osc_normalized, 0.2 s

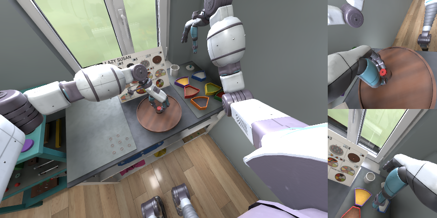R 809 -437 323, -1 0 -100, 100 0 -1, 119, tips 21 -14 152, 30 130 154, 6 130 155. L 586 -141 91, 0 2 -100, 61 79 2, 28, tips 21 -34 153, 34 -82 155, 9 -82 155. Base. Head -22 56. Camera 202 -25 673, 51 -20 -83, -37 -93 0

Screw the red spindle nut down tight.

[0.000, 0.000, 0.000, 0.000, 0.000, 0.000, -1.00, 0.000, 0.000, 0.000, 0.000, 0.000, 0.000, 0.000, 0.000, 0.000, 0.001, 0.000, 0.004, -0.002, 0.001, 0.448, 0.53, 0.000, 0.000, 0.000, 0.000, 0.000, 0.000, 0.000, 0.000, 0.000, 0.000, 0.000, 0.000, 0.000, 0.000]
